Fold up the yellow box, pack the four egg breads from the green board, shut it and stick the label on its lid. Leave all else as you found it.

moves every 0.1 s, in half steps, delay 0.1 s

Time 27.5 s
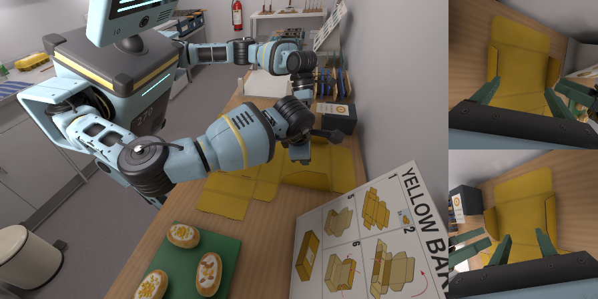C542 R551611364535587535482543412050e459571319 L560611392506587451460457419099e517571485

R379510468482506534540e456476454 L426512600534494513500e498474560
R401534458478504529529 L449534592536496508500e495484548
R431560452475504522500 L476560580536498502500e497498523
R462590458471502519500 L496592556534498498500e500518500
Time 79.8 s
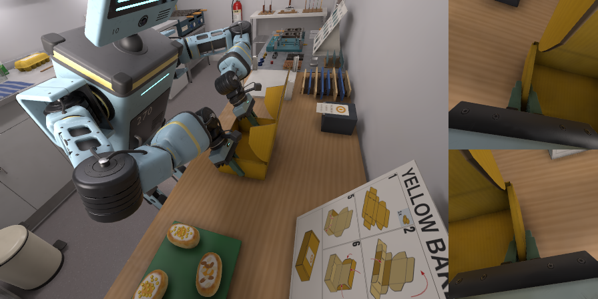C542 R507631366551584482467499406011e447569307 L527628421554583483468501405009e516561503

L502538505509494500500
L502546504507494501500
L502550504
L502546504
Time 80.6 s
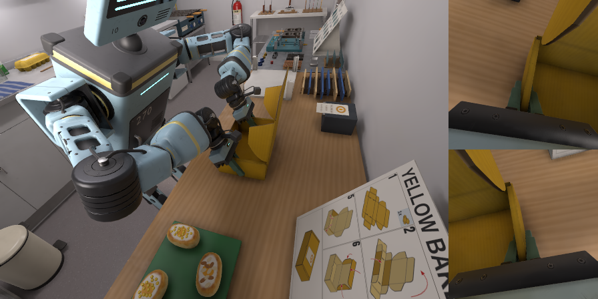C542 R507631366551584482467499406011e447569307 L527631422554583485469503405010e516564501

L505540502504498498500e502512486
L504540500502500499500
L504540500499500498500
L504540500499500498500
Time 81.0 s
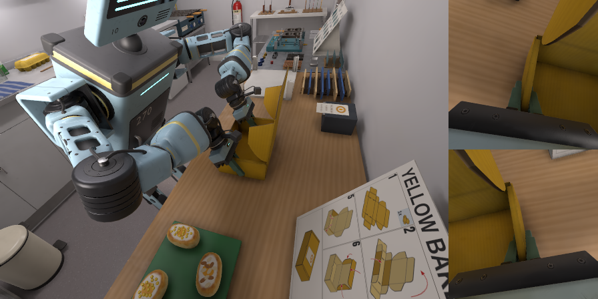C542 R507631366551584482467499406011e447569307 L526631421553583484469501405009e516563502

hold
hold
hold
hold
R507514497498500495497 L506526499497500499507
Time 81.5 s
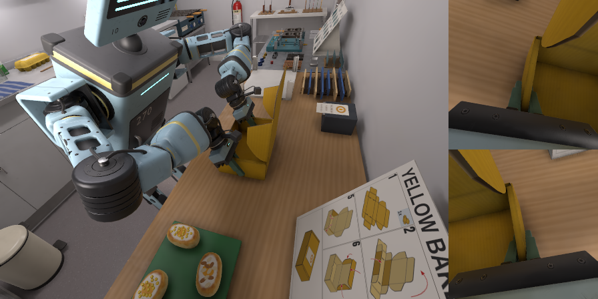C542 R507631366551584482467499406011e447569307 L526631421553583483469501405009e516563502

R512504497 L511512500497502499500
R512498497497498493500 L511506500
R505494498 L504502500
R481494506 L481502506
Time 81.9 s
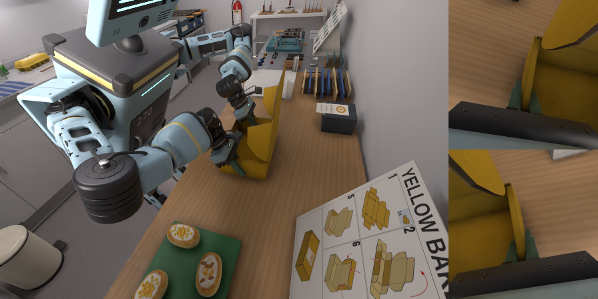C542 R508630366552584482467500405010e447569307 L527631421553583482468500405009e516563503

R462498512498500496516e497496499 L463504514500500500517
R472500510 L470504511
R489492505498498501527 L485496505501500502516
R483456505501500508500 L482458508502502510500e494468511
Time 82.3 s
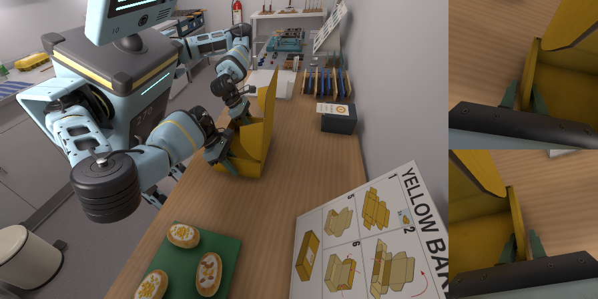C542 R502629368553583482467500406033e447568306 L522631423553583482468500405033e516563504

R468418507506498513540 L472416517506504515510
R461424495504488514540 L471412528513514514500
R464452479501478513540 L479432537520526511500
R470482463500470509539e433484457 L493452544525538507500
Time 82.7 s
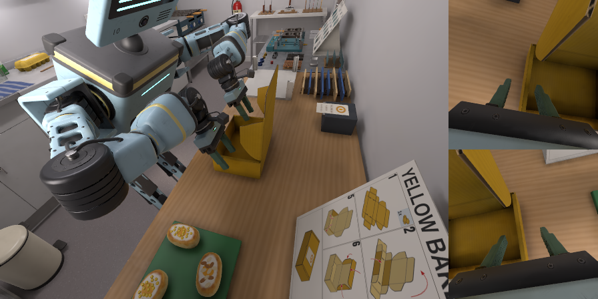C542 R497616368547587485471500404069e443561304 L518617427546588484464502407050e514554509

R474496455500464504500 L503460551528544505500e475468553
R472502451500462504500 L504464555528546503500e472472551
R472502451498462505500 L506464554528548503500
R474504450498462505500 L506468554528548503500
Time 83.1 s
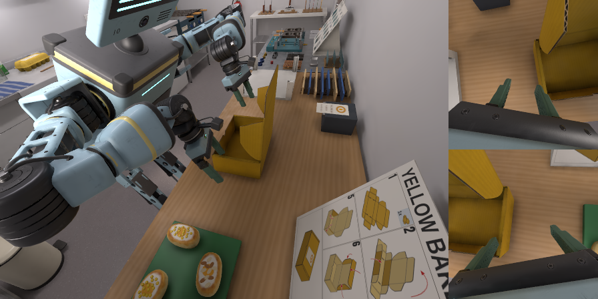C542 R490614357545589498500498400108e425560294 L517606439537592489433519428050e508547520

R474502450497464503500 L508466553529546502500
R474502450497464503500 L506466554529546502500
R472504451498462505500 L506464554528546503500
R472504451498462505500 L506464554528548503500
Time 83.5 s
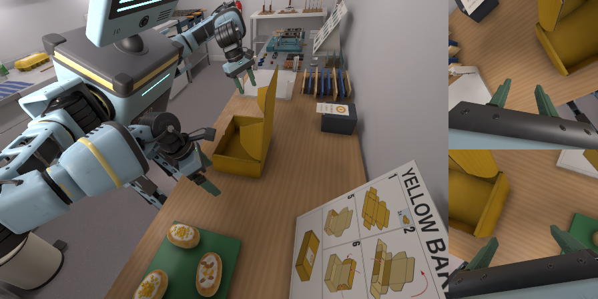C542 R485614347542590508525497403108e407563288 L518599450533594496414528457050e503545529

R472502451498462505500 L507468551527544501500e478490525
R471502449498462505500 L505482531518526501500
R471502449499462503500 L502494510
R471504449499462503500
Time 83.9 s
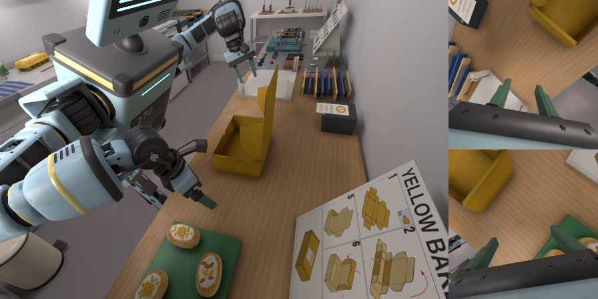C542 R478614335535592519554497416108e393565286 L520592460530595503405531489050e498543535

R471502449498462505500 L500500500500500500500
R471502449498462505500
R471502449497462503500
R471502449497462503500
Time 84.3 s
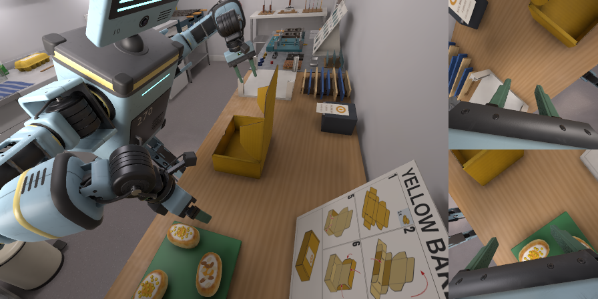C542 R472614324526593527576498435108e384567287 L520592460530595503405531489050e498543535

R470502448497462503500
R470502448498462505500
R472502451498464505500
R483502470499478503500
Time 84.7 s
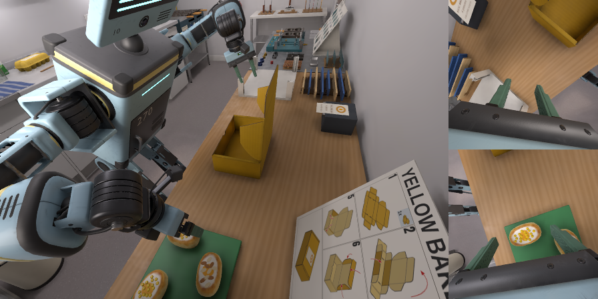C542 R465615312515594531591499460108e380568287 L520592460531595503405531489050e498543535

hold
hold
hold
hold
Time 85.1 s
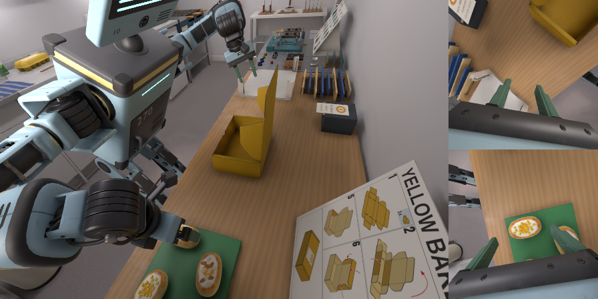C542 R464615310512594532594500465108e380568287 L520592460530595503405531489050e498543535

R500500500
L497500499
L496498502
L498498501
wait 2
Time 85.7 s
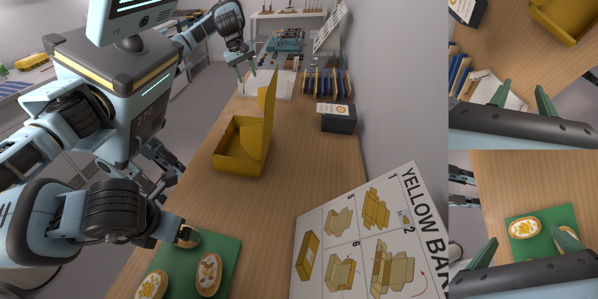C542 R464615310512594532594500465108e380568287 L519592460531595503405531489050e498543535

R505532507
R508562514
R510568517
R507556516499502498468
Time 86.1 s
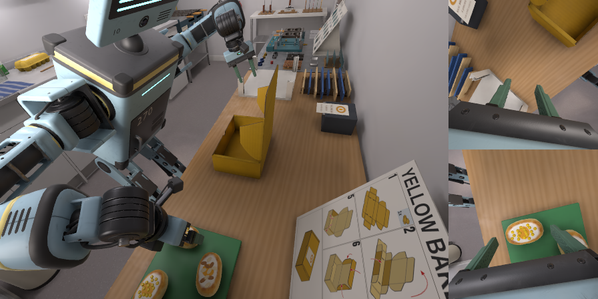C542 R465623312512594532594500465108e381569287 L519592460530595503405531489050e498543535

R505534511
R502512504500500500500
hold
hold
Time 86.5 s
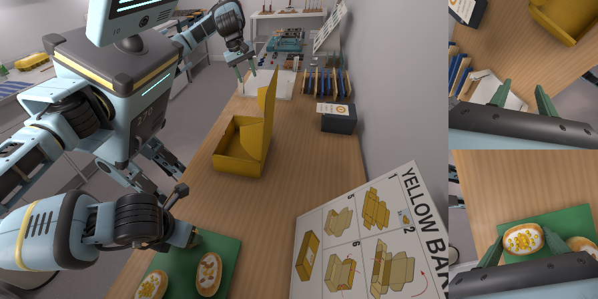C542 R466629314512594532594500465077e382570287 L519592460530595503405531489050e498543535

hold
R500492500
R501456502e497488499
R502422505500502500500e499482498
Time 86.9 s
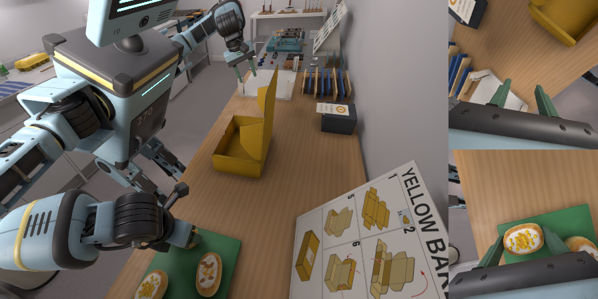C542 R466629314512594532594500465077e382570287 L519592460530595503405531489050e498543535

R508430514500514500500e502484499
R517460523500528500500
R522482530500534500500
R523492532500536500500
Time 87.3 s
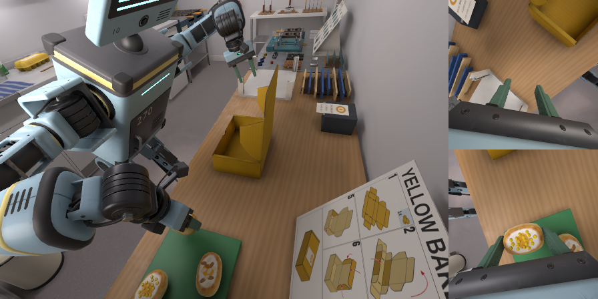C542 R468615317517594529588499452077e383567287 L519592460530595503405531489050e498543535

R523494532500536500500
R521494532502536499500
R523494532502536499500
R522494530500536500500
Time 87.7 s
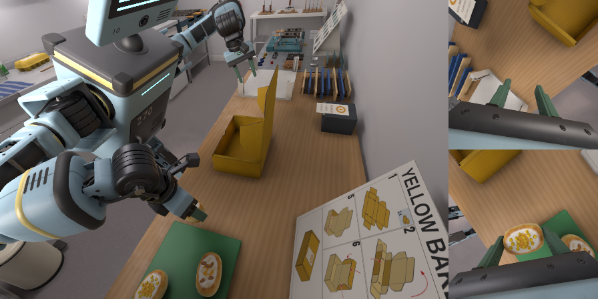C542 R473614325524594524571500430077e386567287 L519592460530595503405531489050e498543535

R522494530499536498500
R522492530499536498500e528488499
R520492531500536500500e535486500
R521494532502536499500e539488500
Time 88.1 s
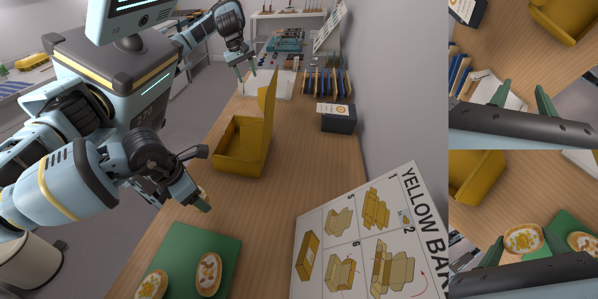C542 R478612331530594516549499413077e391565286 L519592460531595503405531489050e498543535

R520496531502536499500e541488504
R522492530499536498500e544486505
R522492530500536500500e552484508
R520494531500536500500
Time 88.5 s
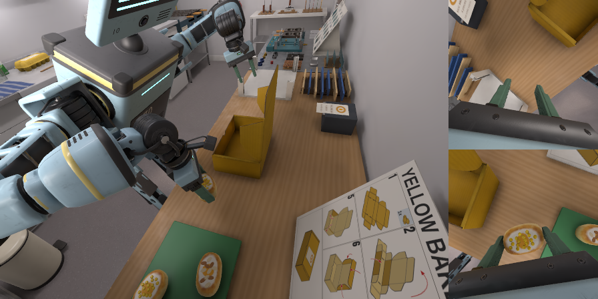C542 R482611338534594508524499403077e400562287 L519592460530595503405531489050e498543535

R520492531500536500500
R520494531500536500500
R520494531501536497500
R518494531502536499500
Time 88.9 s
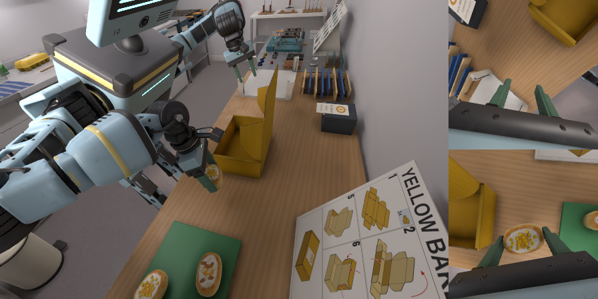C542 R486610344534594499500499400077e412559289 L519592460531595503405531489050e498543535

R521494537500536500500
R527494547500534500500e577474536
R534496562500524500500e583472544
R537498573500512500500
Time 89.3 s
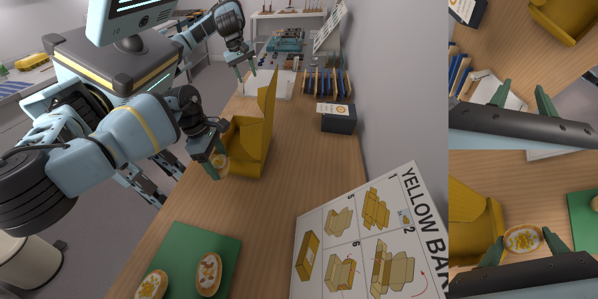C542 R492609354533594490471500404077e427555295 L519592460531595503405531489050e498543535

R541500587
R545500598
R548502604499500498500e589490583
R549502605e580488587
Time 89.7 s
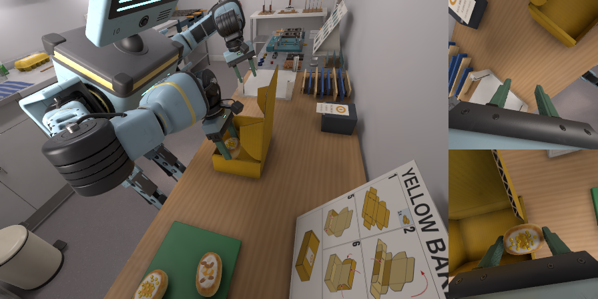C542 R501609374532594489468500405077e447552309 L519592460530595503405531489050e498543535

R549500605e573496592
R549500605e564498596
R548502604e556502598
R545502596e546504594
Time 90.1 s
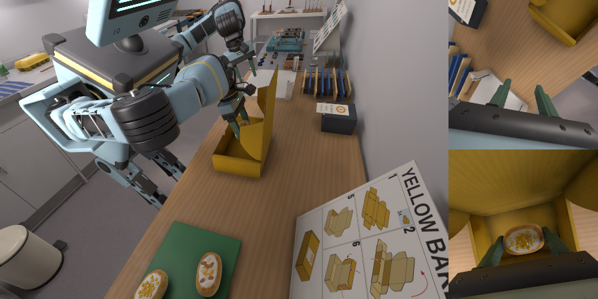C542 R511610398532594488467499405077e463551330 L519592460530595503405530489050e498543535

R529498561
hold
hold
hold
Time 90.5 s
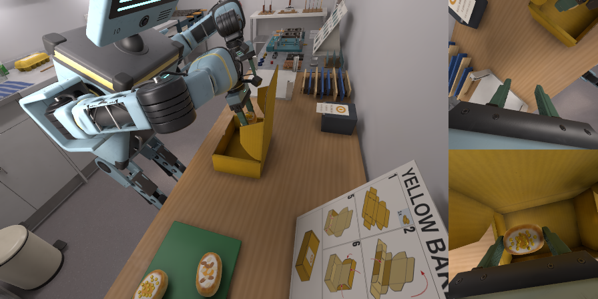C542 R516610409533594488468499405077e469551343 L519592460530595503405531489050e498543535

hold
hold
R505534498
R513568494
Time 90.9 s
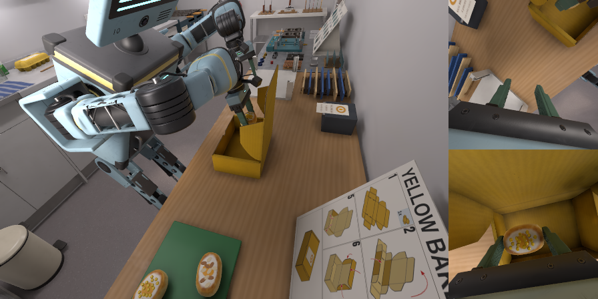C542 R516610408533594489468500405077e469551343 L519592460530595503405531489050e498543535

R519578494
R523570492
R520558491e506532504
R518546492500500500514e504522505
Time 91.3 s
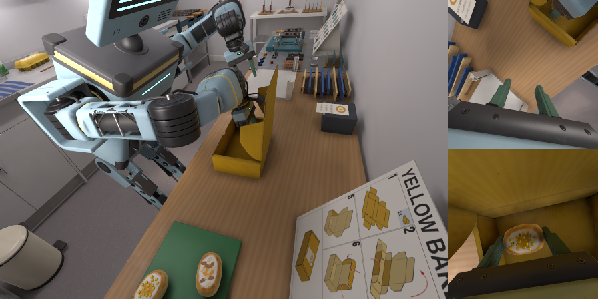C542 R520627407532594489468500405077e471561343 L519592460530595503405531489050e498543535

R511526495e502512504
hold
hold
R496494502
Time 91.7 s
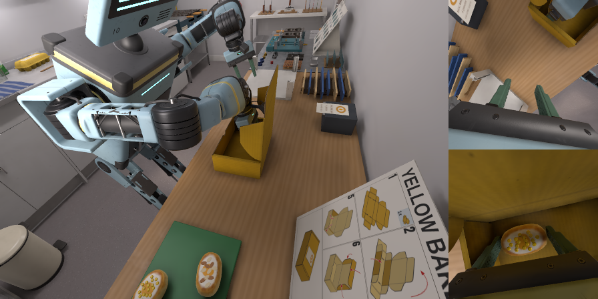C542 R522631406533594488468500405091e471563344 L519592460530595503405531489050e498543535

R480452504
R461410506
R450398500e483438477
R444410487500500500518e476438469
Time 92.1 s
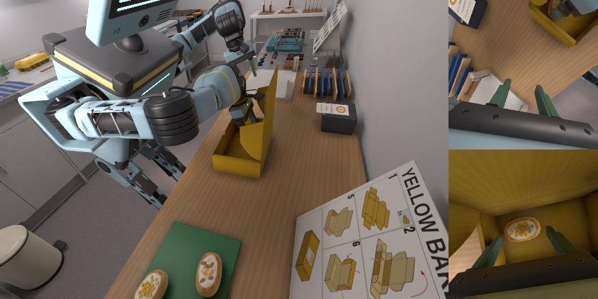C542 R517619407533594489468500405091e470558342 L519592460530595503405531489050e498543535

R445438454
R450468421
R455488397501502502500
R457500388e432504401
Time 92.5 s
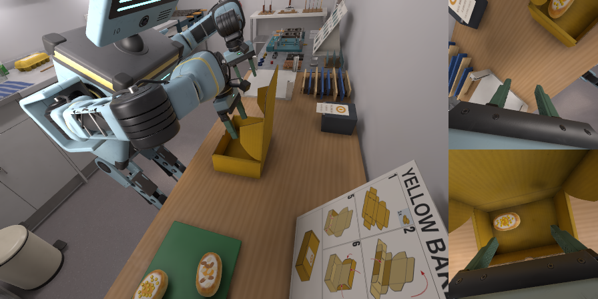C542 R506607395533594489468500405109e463549330 L519592460530595503405531489050e498543535

R458504385e419504400
R460504384e411508406
R462506384499498503500
R464504385
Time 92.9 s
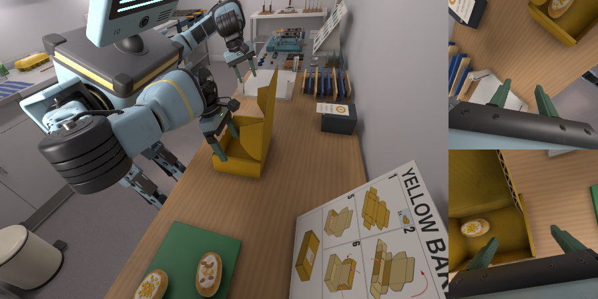C542 R497607369533594489468500405109e446551309 L519592460530595503405531489050e498544535

R466510384498496501500
R468510383500492500500e385522442
R470512382501492502500
R470512382498492501500
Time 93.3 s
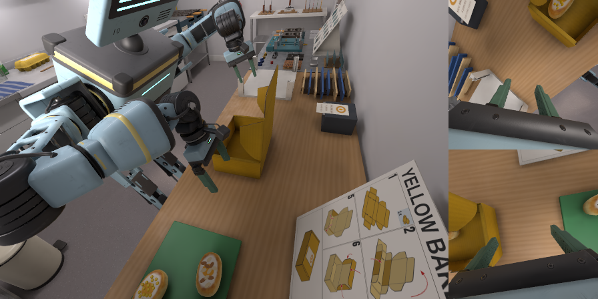C542 R491609347533594490472500404109e422556293 L519592460530595503405531489050e498543535

R473512383498492501500
R473512383500492500500
R473512383500492500500
R471512384498492501500
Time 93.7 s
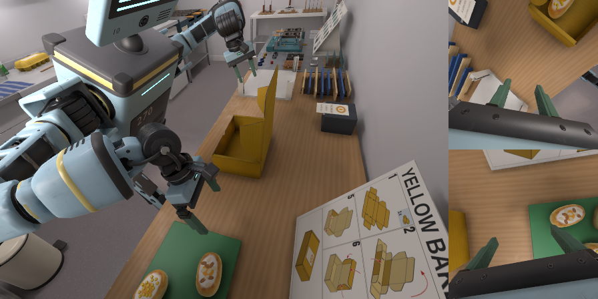C542 R484612317534594493478500402109e399563287 L519592460530595503405531489050e498543535

R471512384498492501500
R474512391500492500500
R484508433
R495502478
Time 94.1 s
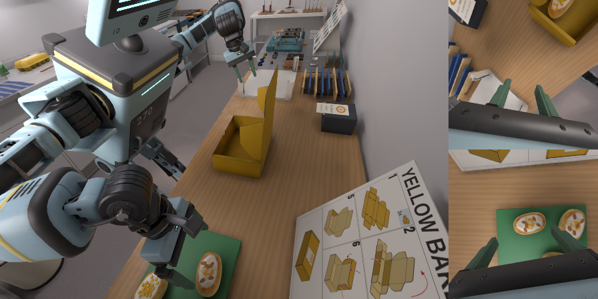C542 R479615293534594495484500401109e384567287 L519592460530595503405531489050e498543535

hold
R501500502
hold
hold
R515530495500506500500
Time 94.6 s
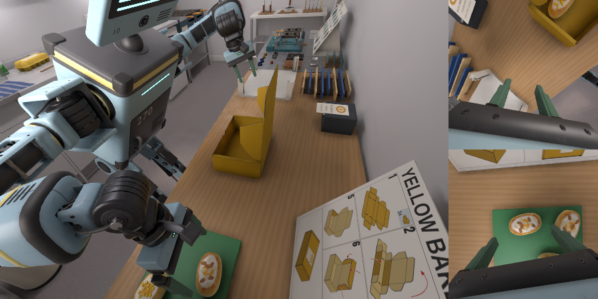C542 R479615292534594494484500401109e383567287 L519592460530595503405531489050e498543535

R528560490500512500500e531500495
R530568489
R525556491
R512536497
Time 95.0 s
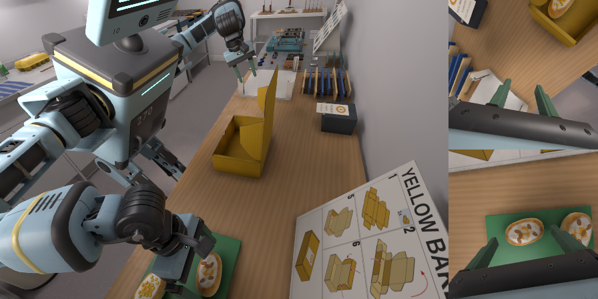C542 R484625291534594493479500402109e388568286 L519592460530595503405531489050e498543535

hold
hold
R498498501500502500468
R500500500
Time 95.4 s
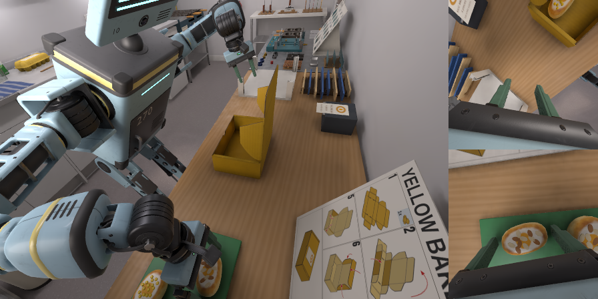C542 R485629290534594493479500402109e390568286 L519592460530595503405531489050e498543535

hold
hold
hold
R500500500500500500497
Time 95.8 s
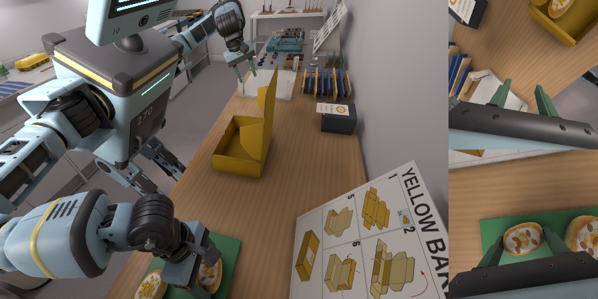C542 R485629290534594492478500402077e390568286 L519592460530595503405531489050e498543535

hold
hold
R501492502
R500456504
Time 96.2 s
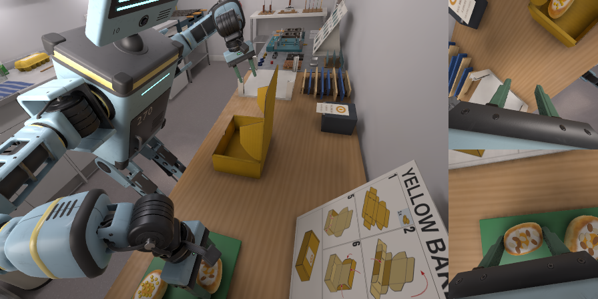C542 R485629290534594492478500402075e390568286 L519592460530595503405531489050e498543535

R502422514
R505428546500502500500
R508454577500504500500e526482499
R512474597500506500500e537482499
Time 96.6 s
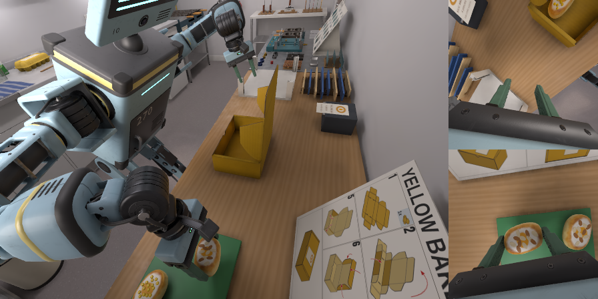C542 R485616298534594492477500403075e390566286 L519592460531595503405531489050e498543535

R514484605500506500500e549484502
R512488611500506500500e560484507
R514486612500504500500e569480509
R513488610500504500500e576474514
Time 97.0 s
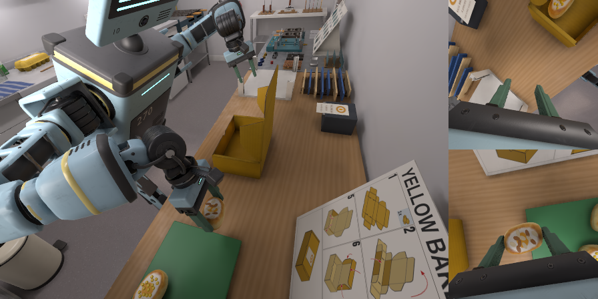C542 R488612321533594490473500404075e400562287 L519592460530595503405531489050e498543535

R513486610500506500500 L500500500
R516488611500506500500
R520492609502506499500
R524494610e601476550
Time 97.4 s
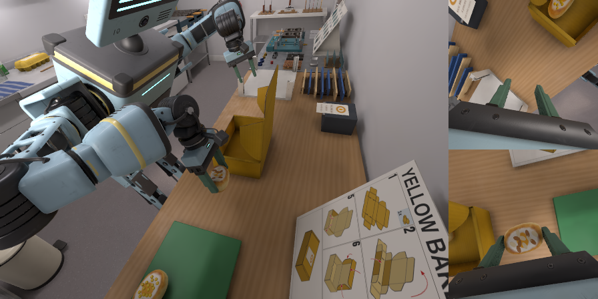C542 R491610345533594488469499405075e419557292 L519592460531595503405531489050e498543535

R530496607e601474560
R535500605500500500500e598478568
R540502605
R540502605
